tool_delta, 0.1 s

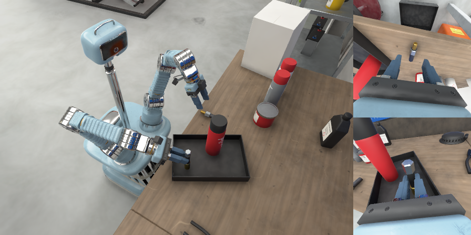R 30 782 430, 93 34 -17, -18 0 -98, 17. L 116 775 717, 39 89 -23, 50 0 87, 56. Camera 1781, 0 78 63, 100 1 0

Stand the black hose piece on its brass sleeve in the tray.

R501500500500499500484 L500500500
